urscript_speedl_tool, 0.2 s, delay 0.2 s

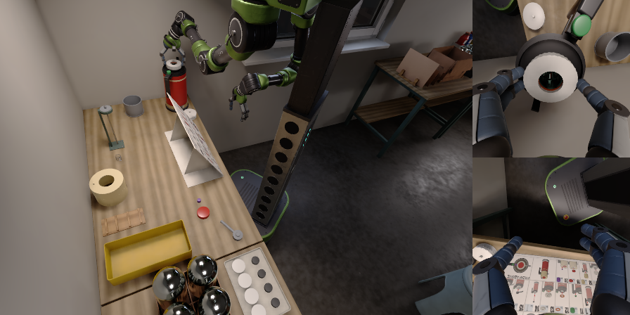R 100 872 1113, 0 100 0, 64 0 -77, 92, tips 0 -55 146, 12 54 147, -12 54 147. L -277 742 1353, -1 100 0, -98 -1 -20, 80, tips 0 48 145, 12 -49 146, -12 -49 146. Base. Camera 1041, 8 74 67, 99 -11 0

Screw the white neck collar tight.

speedl(in_tool([0.000, 0.000, 0.000, 0.00, 0.00, 0.00]), a=5) # right
rq_move(69) # right
set_thumb([0.000, 0.000, 0.000]) # right
set_index([0.000, 0.000, 0.000]) # right
set_middle([0.000, 0.000, 0.000]) # right
speedl(in_tool([0.001, 0.001, -0.077, 0.00, 0.00, 0.00]), a=5) # left
rq_move(72) # left
set_thumb([0.000, 0.009, 0.000]) # left
set_index([0.000, 0.000, 0.000]) # left
set_middle([0.000, 0.000, 0.000]) # left
set_base([0.000, 0.000, 0.00])
